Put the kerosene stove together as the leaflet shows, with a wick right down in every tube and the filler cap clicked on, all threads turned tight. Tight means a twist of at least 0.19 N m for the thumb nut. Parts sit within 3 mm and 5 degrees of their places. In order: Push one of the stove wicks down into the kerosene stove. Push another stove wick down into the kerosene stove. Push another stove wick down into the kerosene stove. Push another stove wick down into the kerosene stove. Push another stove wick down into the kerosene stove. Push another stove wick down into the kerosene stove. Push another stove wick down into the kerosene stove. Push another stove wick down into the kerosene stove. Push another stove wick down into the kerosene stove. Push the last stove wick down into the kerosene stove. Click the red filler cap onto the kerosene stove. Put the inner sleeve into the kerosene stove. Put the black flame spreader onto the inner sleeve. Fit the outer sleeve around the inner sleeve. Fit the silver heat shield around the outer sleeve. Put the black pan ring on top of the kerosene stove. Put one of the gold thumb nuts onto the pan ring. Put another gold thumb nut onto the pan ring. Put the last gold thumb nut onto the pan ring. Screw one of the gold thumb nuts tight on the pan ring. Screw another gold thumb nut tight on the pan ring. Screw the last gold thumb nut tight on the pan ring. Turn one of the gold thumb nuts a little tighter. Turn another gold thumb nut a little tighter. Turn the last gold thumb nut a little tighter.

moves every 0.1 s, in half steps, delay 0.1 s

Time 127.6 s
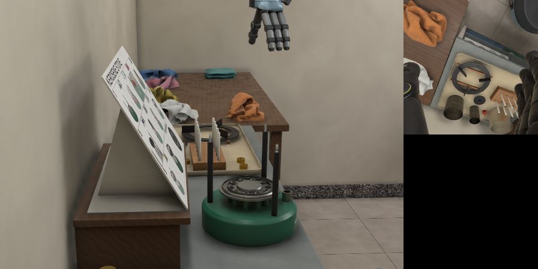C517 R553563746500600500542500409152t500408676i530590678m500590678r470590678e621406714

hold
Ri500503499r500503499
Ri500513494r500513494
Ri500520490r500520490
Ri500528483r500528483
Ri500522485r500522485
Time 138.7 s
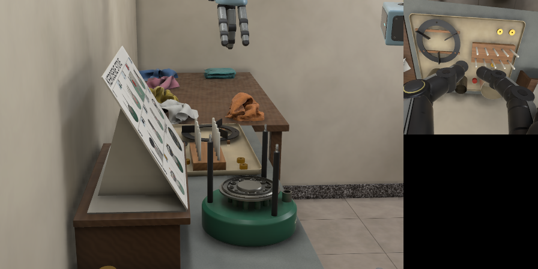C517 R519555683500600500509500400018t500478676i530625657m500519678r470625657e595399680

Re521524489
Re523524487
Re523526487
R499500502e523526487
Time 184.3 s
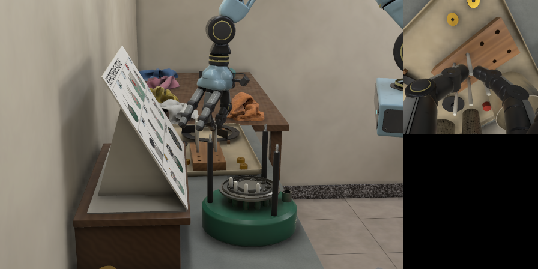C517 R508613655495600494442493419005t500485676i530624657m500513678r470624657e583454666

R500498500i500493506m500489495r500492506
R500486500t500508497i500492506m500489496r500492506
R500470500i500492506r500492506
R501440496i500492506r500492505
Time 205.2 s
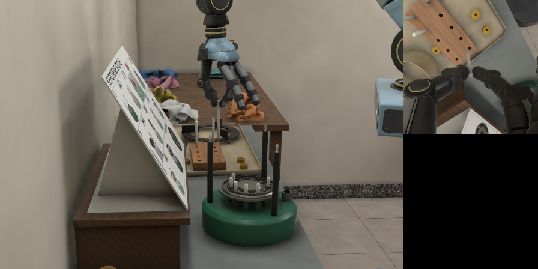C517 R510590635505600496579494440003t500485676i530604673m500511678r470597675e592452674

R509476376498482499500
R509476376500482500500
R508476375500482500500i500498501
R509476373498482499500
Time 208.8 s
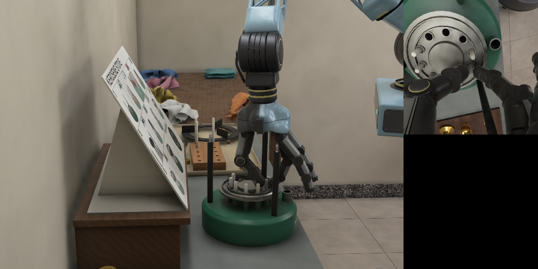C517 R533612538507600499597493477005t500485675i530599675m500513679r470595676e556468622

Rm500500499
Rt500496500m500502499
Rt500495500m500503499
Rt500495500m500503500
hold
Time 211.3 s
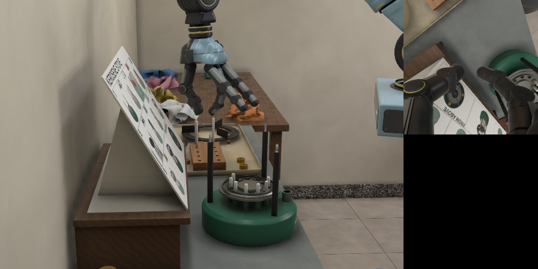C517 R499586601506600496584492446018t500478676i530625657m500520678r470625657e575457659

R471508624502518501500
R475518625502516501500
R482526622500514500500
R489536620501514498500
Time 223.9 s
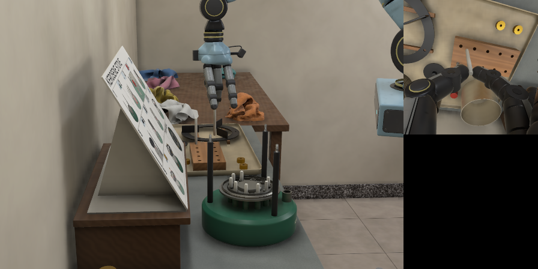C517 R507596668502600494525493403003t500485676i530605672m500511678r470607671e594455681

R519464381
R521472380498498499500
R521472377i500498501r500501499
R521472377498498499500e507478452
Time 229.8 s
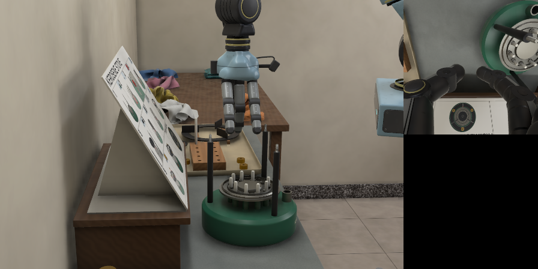C517 R518592584500600493503493400017t500478676i530622659m500519678r470623659e586445638

R465500627500532500500
R467500626503532500500e513502545
R465500627503532500500e509506545
R464502626502530501500e505508539
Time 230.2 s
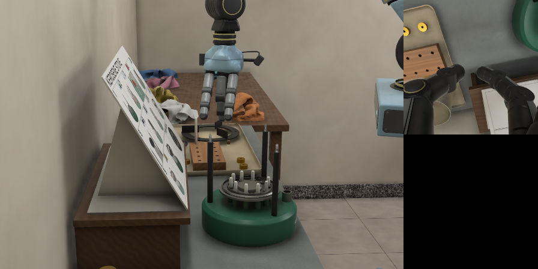C517 R510592614498600493476493403018t500478676i530624657m500519678r470624657e590445651

R465508624500528500500
R468514624500528500500
R467520626502526501500
R466528623502524501500
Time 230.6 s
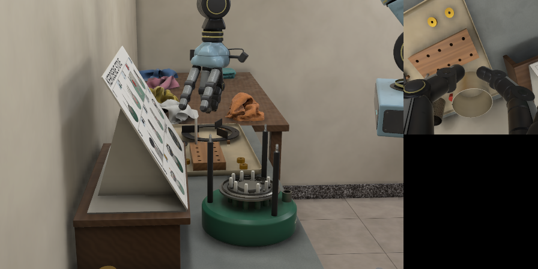C517 R503594638497600493459492409018t500478676i530624657m500519678r470624657e590447658

R466536620503522500500
R467542618503520500500
R471540606502516501500
R477536589502510501500
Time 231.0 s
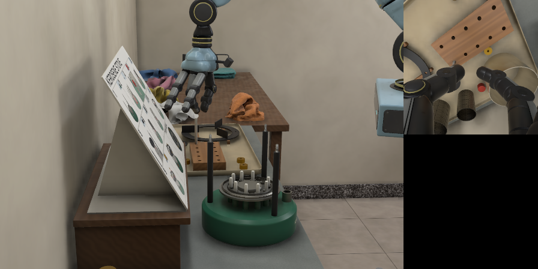C517 R495602664497600494445493417018t500478676i530624657m500519678r470624657e584454668

R485526556502506501500
R492512524
hold
R501498498502500501500
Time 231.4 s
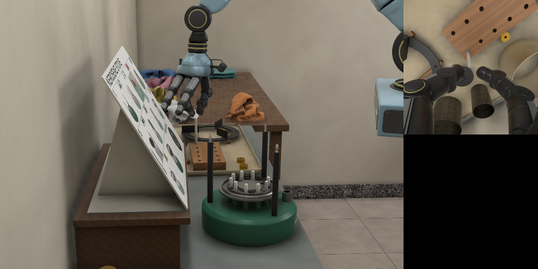C517 R493606674496600494442493419018t500478676i530624657m500519678r470624657e581460675

R501500498
R500508497
R498522499
R498532499t500501500m500499500
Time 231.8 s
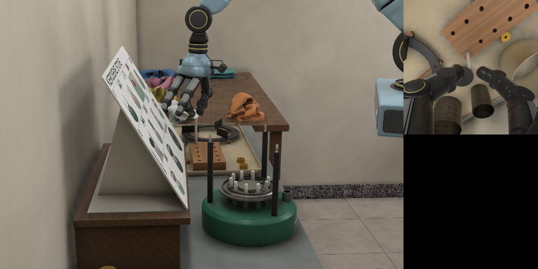C517 R493607674496600495442493419018t500478676i530624657m500519678r470624657e581460675

R500532500t500504499i500498502m500495499r500498502
R500522500t500501500i500501500m500499500r500501500
Rt500504500m500497500
Rt500504500m500497500
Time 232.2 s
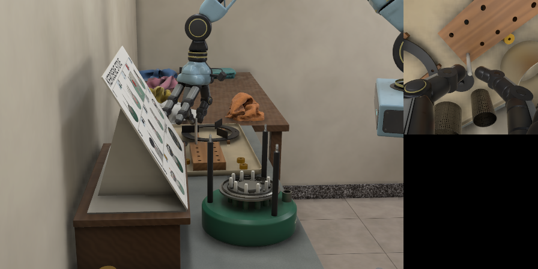C517 R492613674496600494441493419013t500480676i530625657m500517677r470624657e577463676

Rt500505500m500496500
Rt500505500m500496500
Rt500504500m500496500
Rt500501500m500499500
Rt500503499i500499501m500495498r500499501
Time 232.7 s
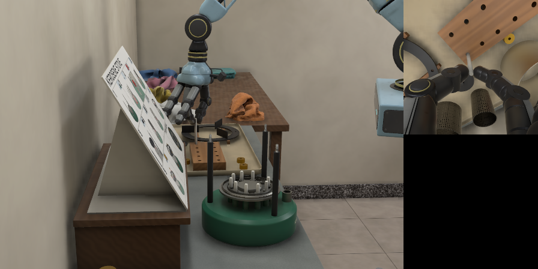C517 R492613674496600495442493419005t500485676i530624658m500514678r470624658e577463676

Rt500505497i500495504m500490495r500495504
Rt500507497i500491507m500489495r500491507
R500492500t500507497i500492507m500489496r500492507
R500480500i500492506r500492506
R500454500i500492506r500492506
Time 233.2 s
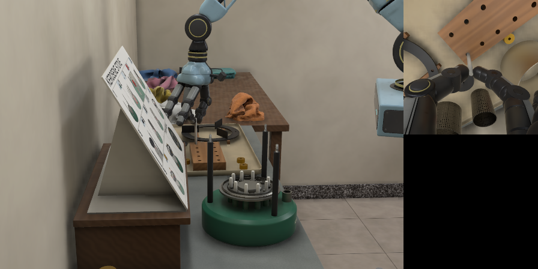C517 R492612674496600495442493419003t500486675i530616664m500512677r470616664e578463676

R501426498i500492505r500492505
R504402485500504500500i500492505r500492505
R508392463500508500500
R514406430500512500500i500494504r500494503
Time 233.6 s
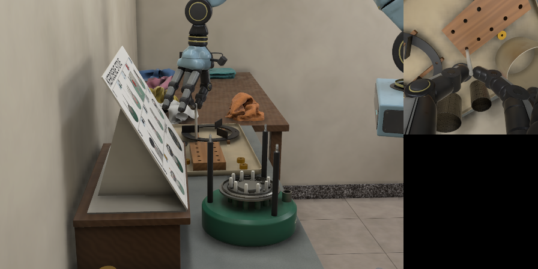C517 R493598673495600495441493420003t500486675i530607671m500512677r470607671e585456672

R520436395498518499500
R523462374500524497500r500495502
R524474367500524497500i500500499r500495502
R524474367500524500500r500495502
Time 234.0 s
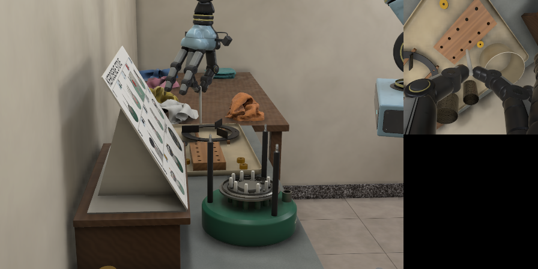C517 R497583653495600495431493428003t500486675i530601674m500512677r470600674e593445657

R524474370500524500500i500500499r500496502
R526474368498524499500i500496502
R525476368498524499500i500494503
R526476371500524500500e517486452
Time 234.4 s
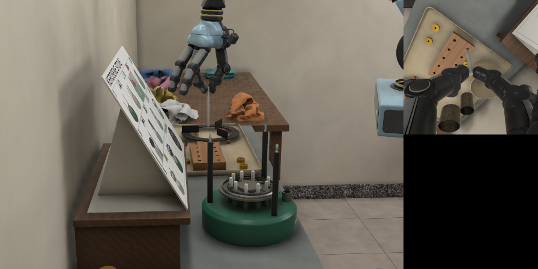C517 R502578624494600497419493442003t500486675i530601674m500512677r470595676e598440642

R526474371500524500500
R527478369497524500500
R528480368497524500500
R537488372498522499500
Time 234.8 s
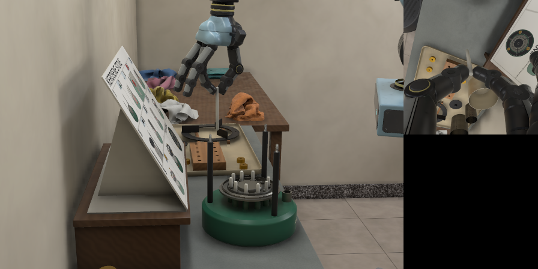C517 R509572593493600498409493460003t500486675i530596676m500512677r470595676e602437629

R548498375498518499500
R559512381500516500500
R569522387499514502500
R570532400497510500500
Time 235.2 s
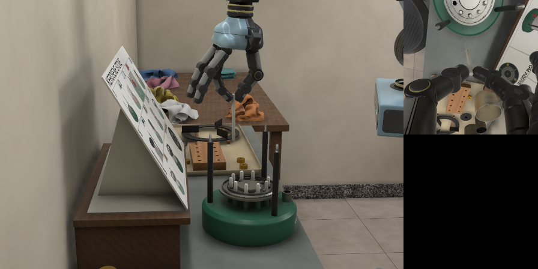C517 R519572569493600499404493472003t500486675i530596676m500512677r470595676e603437621

R562542416498508499500
R543552440498506499500
R523562467
R510548490
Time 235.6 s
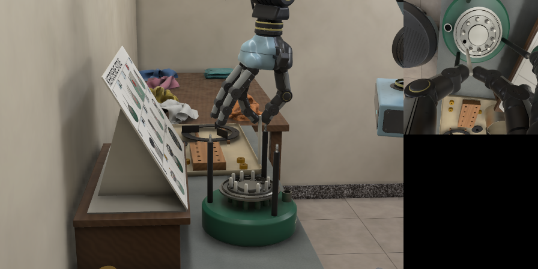C517 R531581551493600499403493478003t500486675i530596676m500512677r470595676e600438613

R503524500
hold
hold
hold
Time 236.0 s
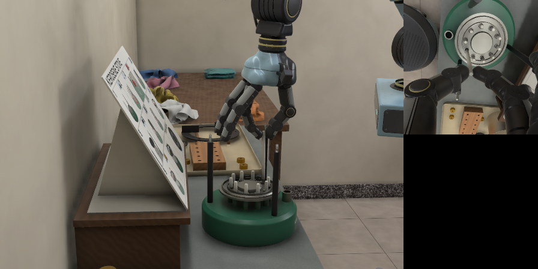C517 R533587550493600499403493479003t500486675i530596676m500512677r470595676e596440611

hold
R500500500
R500504500
R500510500
R502516501
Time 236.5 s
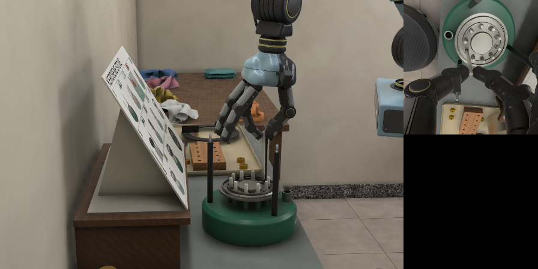C517 R533588550493600499403493479003t500486675i530596676m500512677r470595676e596440611

R502522501
R500528500
R500540500
R500550500
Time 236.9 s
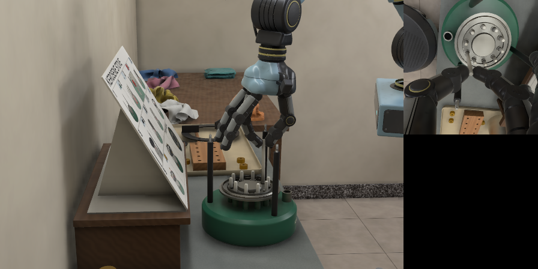C517 R533593550493600499403493478003t500486675i530596676m500512677r470595676e593442610

R499560502
R500564500
R502562501
R502554501t500505498i500499500m500492497e467524480
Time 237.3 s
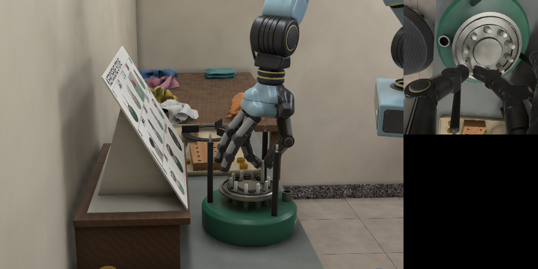C517 R533608550494600499403494479003t500486675i530596676m500512677r470595676e583448604

R500532500t500502499m500497499e479516489
R500512500t500499500i500501500m500501500e494506495
Ri500501500e501500498
Rm500501500
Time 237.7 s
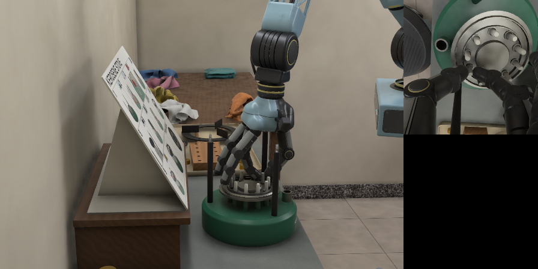C517 R533612550493600499403493479005t500484676i530596676m500513678r470595676e581450603

Rt500499500m500501500
Rt500497500m500503500
hold
Rt500496500
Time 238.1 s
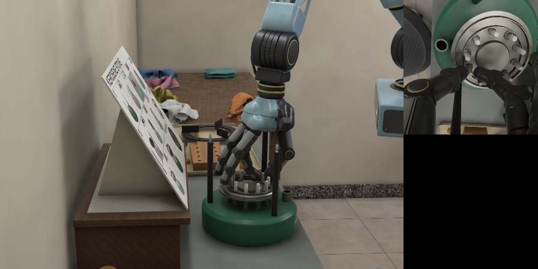C517 R533612550493600499403493479008t500483675i530596676m500515678r470595676e581450603

R500500500
hold
hold
R502468501t500497501
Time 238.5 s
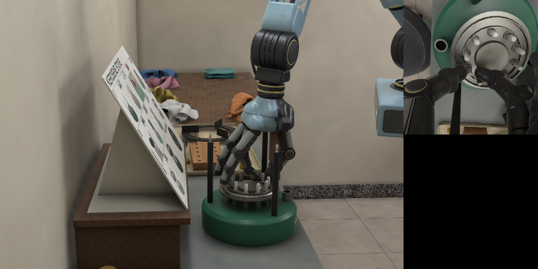C517 R533612550493600499403493479011t500482675i530596676m500516678r470595676e581450603

R500434500
R500398500t500499500i500512494r500512494
R500382500i500517490m500501500r500517491
R499372502t500501500i500520487r500520487
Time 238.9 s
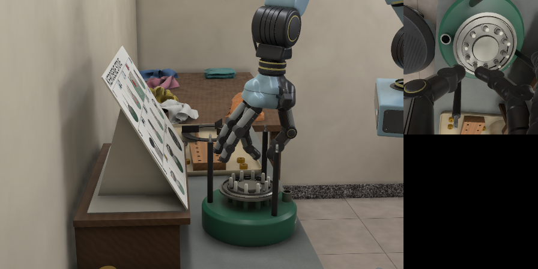C517 R533597550493600498403493479013t500480676i530602673m500516678r470601674e589444608

R497372508501496498500t500499500i500517488m500503500r500516489
R481388528501478498500t500495500i500512491m500506500r500513490
R464412553504460498500t500491500i500507494m500509500r500509493
R454448573504446498500t500491500i500503497m500509500
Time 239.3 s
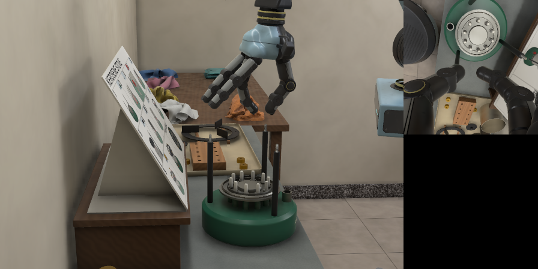C517 R530571554492600498406492468019t500478676i530622659m500520678r470621660e605436616

R449480582504440498500
R448500584503438500500r500501499
R446508587503438500500i500501499r500501499
R445510589503438500500e468512548
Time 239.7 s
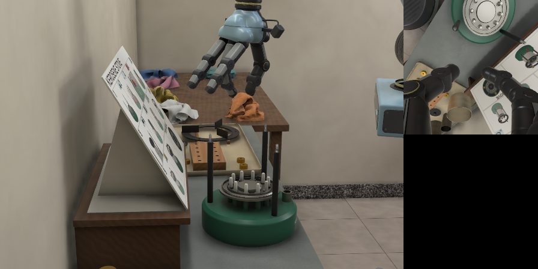C517 R520567571494600497429494430034t500470676i530624657m500528678r470624658e606435623

R441518593503436502500e461516554
R439528599503434502500
R438536601503434502500
R436542602503436502500
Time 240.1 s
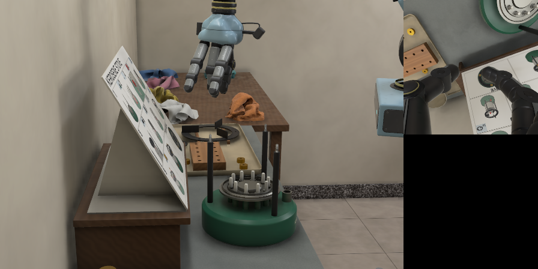C517 R507572591494600496470495405035t500470676i530625657m500528678r470625657e598439635

R435546604502436504500
R435546604502436504500
R437548605502436504500
R436546602500436503500
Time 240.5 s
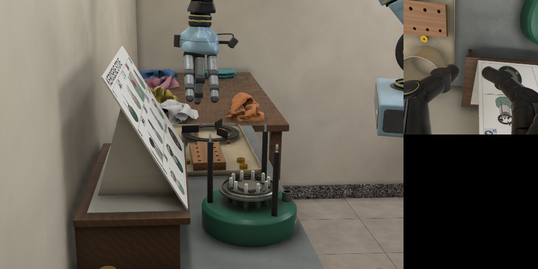C517 R492582613495600495518496402035t500470676i530625657m500528678r470625657e586447650

R436546602499436504500
R435546604499436504500
R435548604501436506500
R436546602499436504500
